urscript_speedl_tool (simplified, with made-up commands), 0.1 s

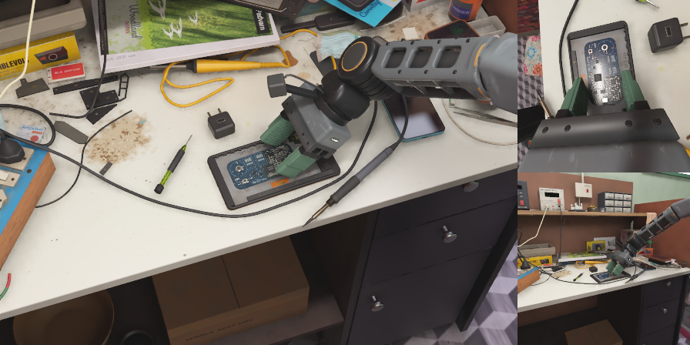R 32 952 687, -66 70 -26, -36 1 93, 52. Camera 978, 0 83 56, 100 0 0

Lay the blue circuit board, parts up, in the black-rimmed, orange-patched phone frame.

speedl(in_tool([0.000, 0.000, 0.000, 0.00, 0.00, 0.00]), a=5)
rq_move(72)
